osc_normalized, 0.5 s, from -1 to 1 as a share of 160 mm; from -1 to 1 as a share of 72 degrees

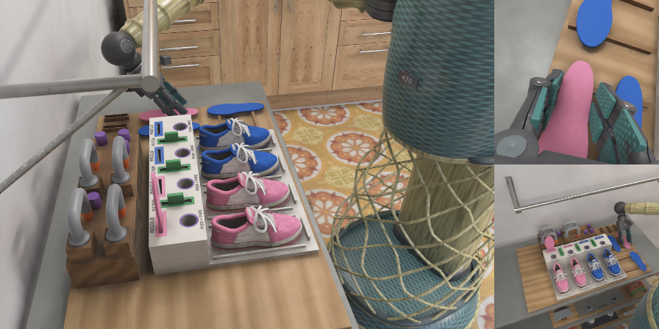R 625 -431 41, -53 20 -82, 33 94 1, 45. Base. Camera 971 645 721, -37 -69 -63, -88 47 0

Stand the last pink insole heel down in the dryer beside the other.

[0.001, 0.014, 0.161, 0.000, 0.000, 0.000, 0.27, 0.000, 0.000, 0.000]
